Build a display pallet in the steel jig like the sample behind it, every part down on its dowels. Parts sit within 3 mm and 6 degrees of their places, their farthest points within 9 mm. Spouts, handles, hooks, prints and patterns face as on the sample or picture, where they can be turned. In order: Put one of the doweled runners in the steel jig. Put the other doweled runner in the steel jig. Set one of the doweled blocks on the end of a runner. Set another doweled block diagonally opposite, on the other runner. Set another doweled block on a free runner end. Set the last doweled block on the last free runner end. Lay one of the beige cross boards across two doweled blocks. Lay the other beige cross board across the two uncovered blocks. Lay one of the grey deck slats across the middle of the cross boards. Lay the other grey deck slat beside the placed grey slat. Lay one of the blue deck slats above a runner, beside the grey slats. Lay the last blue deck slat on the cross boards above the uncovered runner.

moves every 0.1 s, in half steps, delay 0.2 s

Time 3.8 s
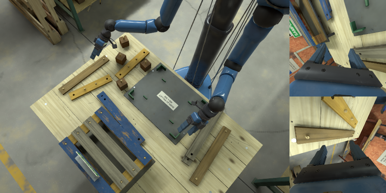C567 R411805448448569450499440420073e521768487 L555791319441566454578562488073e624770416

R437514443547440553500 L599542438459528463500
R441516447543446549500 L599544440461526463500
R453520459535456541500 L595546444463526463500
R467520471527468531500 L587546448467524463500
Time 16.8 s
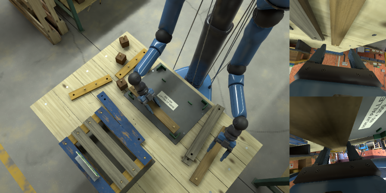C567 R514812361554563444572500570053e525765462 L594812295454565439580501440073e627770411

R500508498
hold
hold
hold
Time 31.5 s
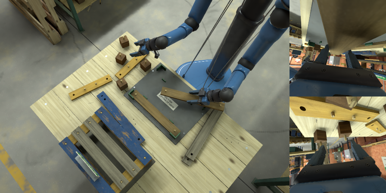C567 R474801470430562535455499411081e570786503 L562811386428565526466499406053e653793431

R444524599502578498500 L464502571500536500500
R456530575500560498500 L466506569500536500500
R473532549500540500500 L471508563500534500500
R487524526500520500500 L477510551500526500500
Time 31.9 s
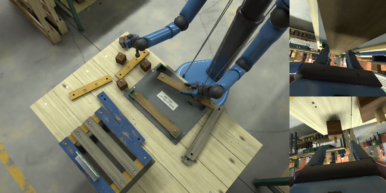C567 R462806489457562566416500445081e555777497 L556811400437565542444499417053e649792430

R498512508 L483512538500518500500
R502504500 L494512520500510500500
R502500500500500500500 L500508506
R500500500
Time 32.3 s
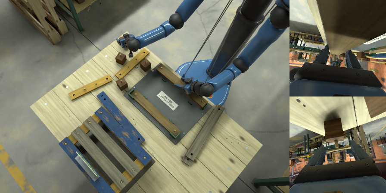C567 R460810494466562571410500457081e547771496 L550815411446565553430500429053e644791428

L500500498
R500500500
hold
hold
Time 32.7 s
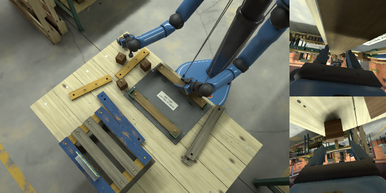C567 R460810494466562571410500457081e547771496 L550815410446565553430500429053e644791428

R498502506 L502502498
R494506514 L502506496
R491514524 L500512496
R487522530 L500518498
R487530528 L500520500
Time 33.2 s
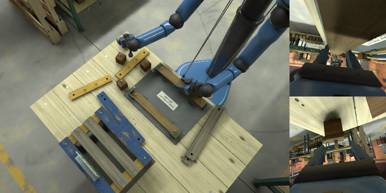C567 R459811495466562571410500457081e546771496 L551816410446565553430500429053e644791428

R490532522 L500520502
R496532514 L502522500
R498530506 L502522500
R500520502 L500520500
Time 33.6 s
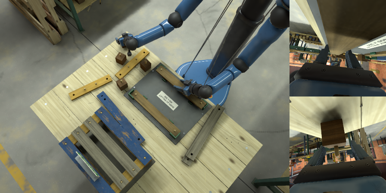C567 R457817501466562571410500457081e545772499 L550820410446565553430500429053e644791428

R500508500 L500518500
R500502500 L500512500
L500508500
hold
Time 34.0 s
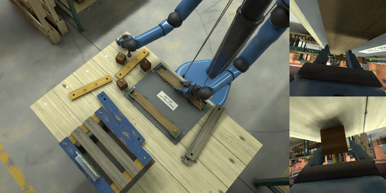C567 R456822502466562571410500457081e545771499 L551826410446565553430500429053e645791428

hold
hold
hold
hold
R500500498
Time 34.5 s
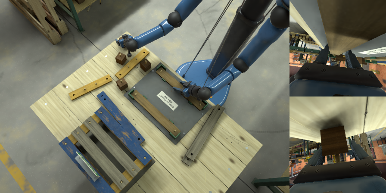C567 R456822502466562571410500457081e545771499 L551826410446565553430500429053e644791428

hold
hold
hold
L500500500
hold
hold
R500500500
L500498500
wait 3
R500500500500500500460 L500500500500500500528
R500500500500500500460
R500498500500500500460
hold
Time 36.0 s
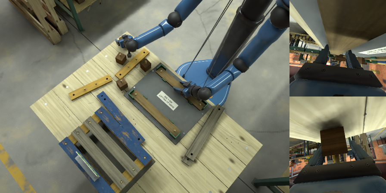C567 R456822501466562571410500457081e544771498 L550826410446565553429500429053e644791428

R500500500500500500460
R500500500500500500460
R502498500500500500490
R502490500500500500490 L500496500
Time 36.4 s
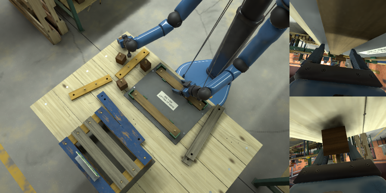C567 R456822501466562571410500457057e544771498 L550826410446565553430500429081e645791428

R502476500500500500490 L500492500
R508454498500498500500 L502480500
R522436492500494500500 L502466500
R548434481500486500500 L502458500
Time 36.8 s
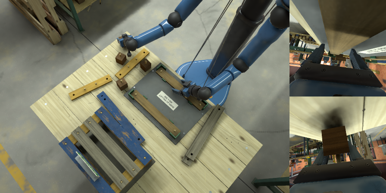C567 R457817501466562570410500456057e546772499 L550824410446565553429500429081e644791428

R573442472500478500500 L502458502
R585454466502472500500 L502464500
R589464460502470500500 L500474500
R589472452502468500500 L498486500
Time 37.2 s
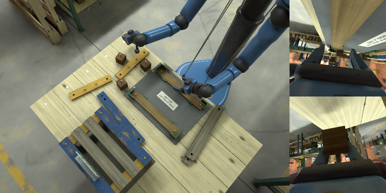C567 R468805496457563565417500445057e556780502 L551816410446565553430500429081e644791428

R587478448500466500500 L498492500
R581484444500464500500 L500496500
R575486440500464500500
R565488437500464500500
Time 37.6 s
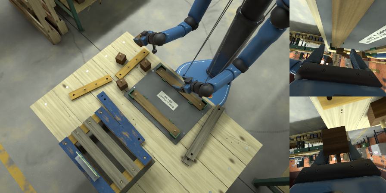C567 R487799486442562552433500426057e574788507 L550813410446565553430500429081e643791427

R557492435500462500500
R550496431500462500500
R542496429500464500500
R534498429500464500500
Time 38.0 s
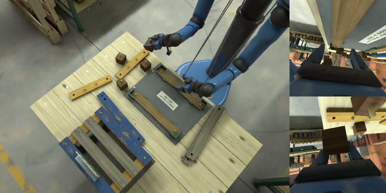C567 R503797470428562531460500408057e586792512 L550813410446565553430500429081e643791427

R526498427500462500500
R518498424498462500500
R510498422498462500500
R502500420500462500500
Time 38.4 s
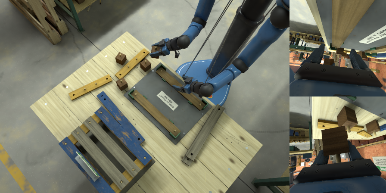C567 R508797456423562513483500401057e588792512 L550813410446565553430500429081e643791427

R494502418500462500500
R484502416500464500500
R476502415500464500500
R468504413498462500500
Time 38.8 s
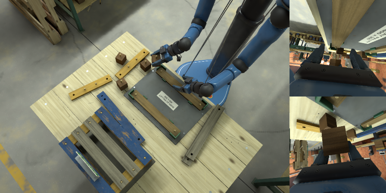C567 R508797438422562491512500401057e588791509 L550813410446565553430500429081e643791427

R460506411498462500500
R450506409500462500500
R444508409500462500500
R440512411498464500500
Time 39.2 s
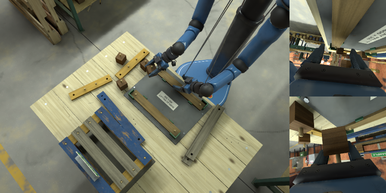C567 R499798416429562467542500409057e580787500 L550813410446565553430500429081e643791427

R436516417498466500500
R436520423500470500500
R439526433500474500500
R455530453500482500500
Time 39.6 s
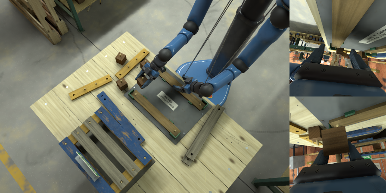C567 R485802397439562450563500423057e568780489 L550813410446565553430500429081e643791427

R471530473500488500500
R486520488
R496510498
hold
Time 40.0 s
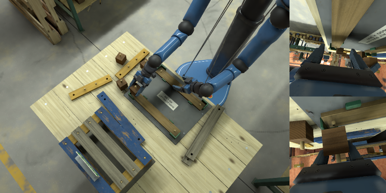C567 R478808389445562444571500429057e561774484 L550813410446565553430500429081e643791427

hold
R500500502
hold
hold
